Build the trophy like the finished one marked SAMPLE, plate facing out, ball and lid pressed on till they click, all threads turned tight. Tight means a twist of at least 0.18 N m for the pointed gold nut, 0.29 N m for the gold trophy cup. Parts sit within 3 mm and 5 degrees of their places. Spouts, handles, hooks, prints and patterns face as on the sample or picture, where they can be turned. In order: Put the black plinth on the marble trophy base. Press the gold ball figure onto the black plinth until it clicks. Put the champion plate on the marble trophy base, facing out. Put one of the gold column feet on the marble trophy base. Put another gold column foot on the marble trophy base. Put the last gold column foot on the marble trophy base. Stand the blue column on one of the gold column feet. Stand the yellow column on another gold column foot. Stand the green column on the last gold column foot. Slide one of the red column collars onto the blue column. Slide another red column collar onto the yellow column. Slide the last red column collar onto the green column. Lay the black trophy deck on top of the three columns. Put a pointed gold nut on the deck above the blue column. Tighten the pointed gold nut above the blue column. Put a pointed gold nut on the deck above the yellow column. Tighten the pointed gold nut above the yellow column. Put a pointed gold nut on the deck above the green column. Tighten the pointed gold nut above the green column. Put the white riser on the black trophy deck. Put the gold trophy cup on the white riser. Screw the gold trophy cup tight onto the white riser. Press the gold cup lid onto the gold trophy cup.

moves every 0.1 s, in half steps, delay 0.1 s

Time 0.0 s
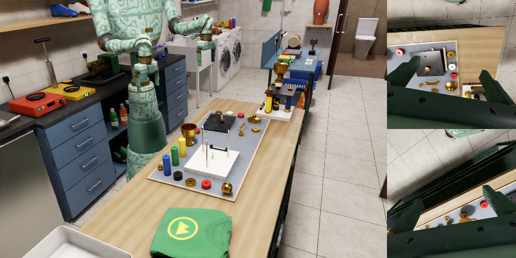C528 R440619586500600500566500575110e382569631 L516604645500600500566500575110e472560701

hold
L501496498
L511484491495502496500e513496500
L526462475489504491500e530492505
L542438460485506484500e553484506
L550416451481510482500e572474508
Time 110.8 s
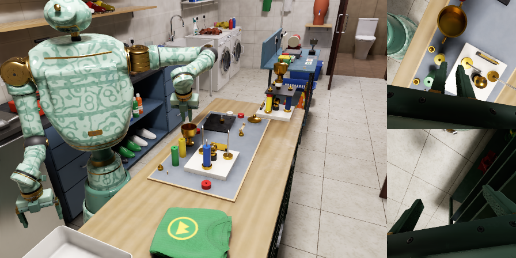C528 R352698440500600500594500533110e325651507 L490634520505596529599500484018e516576571

hold
hold
L494512500500496500529
L487528502500490500500
L479548503500484500500
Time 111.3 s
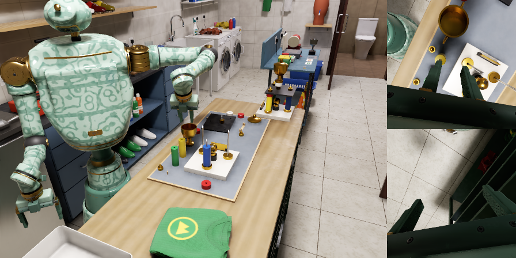C528 R352698440500600499594500533110e325651507 L489636520504596529599500486047e516576571

L473562504500480500500
L473566504500482500500
L479558503498486499500
L487542502498492499500
L496526502
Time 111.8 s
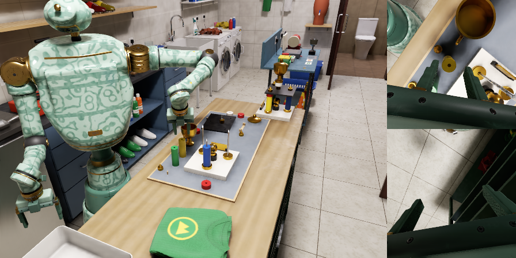C528 R352698440500600500594500533110e325651507 L483652521500595530600499501047e516580567

L499514502499498502500
hold
hold
hold
L500512500
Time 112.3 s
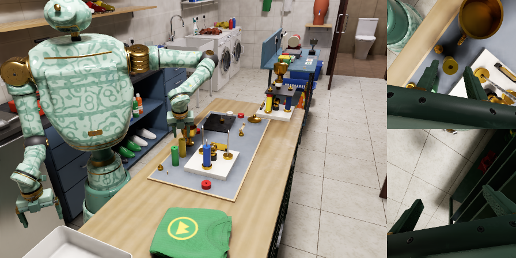C528 R352698440500600499594500533110e325651507 L483654521499596529600500502047e516581567

L500528500
L499538502
L500540500
L500534500
L500526500
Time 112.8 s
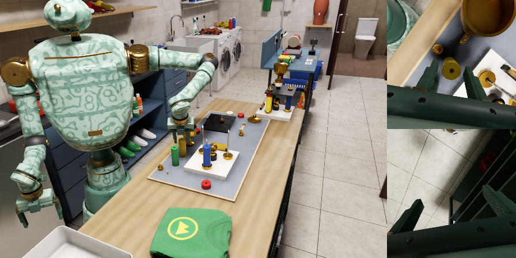C528 R352698440500600500594500533110e325651507 L483663521499596530600500502047e516584565

hold
L499504502
hold
L500500500500500500471
hold
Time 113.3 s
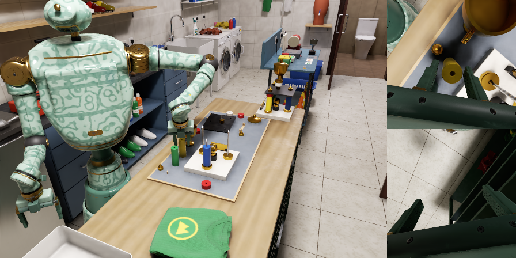C528 R352698440500600499594500533110e325651507 L483665521499596529600500502032e516584564

hold
hold
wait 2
L499480502
L500458500
L500428500500502500500
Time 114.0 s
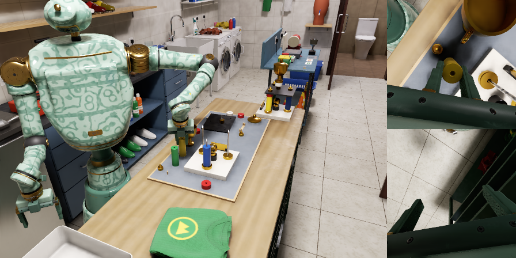C528 R352698440500600500594500533110e325651507 L483660521499596529600500502029e516583565

L506406500501506498500
L517394499501514498500
L532392496502524501500
L548394493502536501500
L562398492503546500500
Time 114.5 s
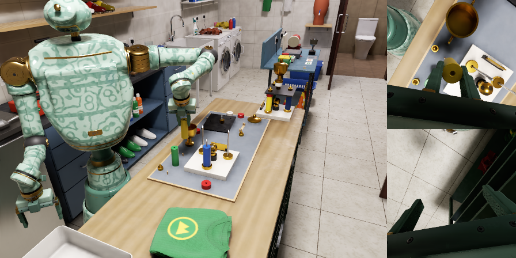C528 R352698440500600500594500533110e325651507 L490634520504596528599500484029e516576571

L570404491501552498500
L572416490501552498500
L563450491501546498500
L549490492501536498500
L529516496500522500500
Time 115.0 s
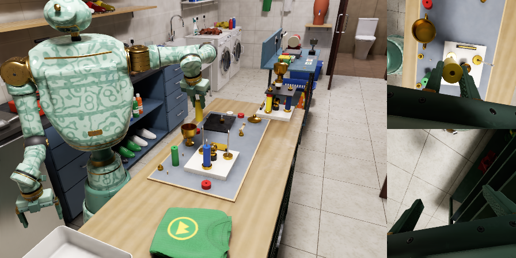C528 R352698440500600499594500533110e325651507 L505617518515596525585500448029e515573574

L511524499
L500516500
hold
hold
hold
L502502501
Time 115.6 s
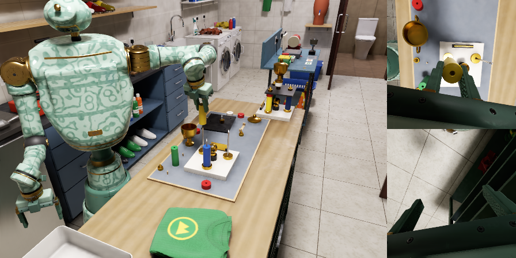C528 R352698440500600500594500533110e325651507 L507621518517596524582500443029e515573575

L500506503
L499510502
L499510502
L500508500
L500508500
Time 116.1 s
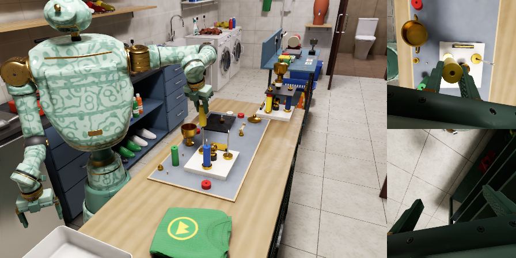C528 R352698440500600500594500533110e325651507 L508623518517596524582500443029e515574575

L500510500
L499510502
L499510502
L500510500
L500510500
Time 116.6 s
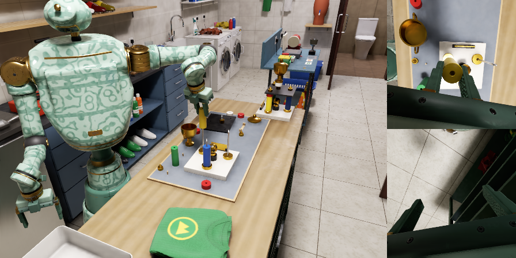C528 R352698440500600499594500533110e325651507 L507626518517596524582500443029e515574576

hold
hold
hold
L499520502
L500542500
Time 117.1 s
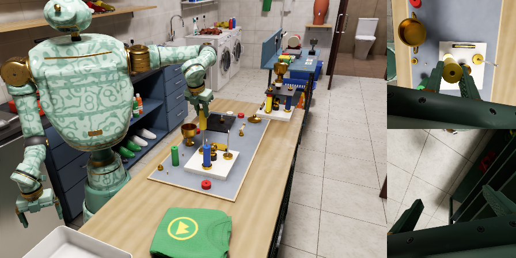C528 R352698440500600499594500533110e325651507 L508629518517596524582500443029e515574576

L500560500
L500570500
L500574500
L500572500
L500560500
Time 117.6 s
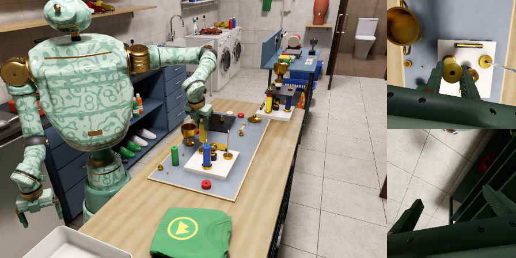C528 R352698440500600499594500533110e325651507 L507645518517596524582500443029e515577574

L502546501
L502532501
L502520501
L502510501
hold
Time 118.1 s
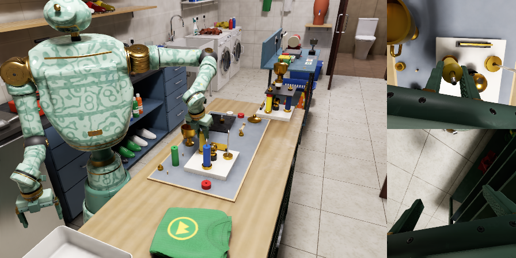C528 R352698440500600499594500533110e325651507 L507655518517596524582500443029e515579571

hold
L500500500
hold
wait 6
L500500500500500500513
hold
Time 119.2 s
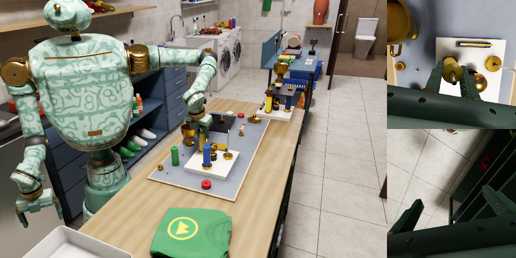C528 R352698440500600499594500533110e325651507 L507655518517596524582500443029e515579571

hold
hold
L499494502
L499480502
L500460500
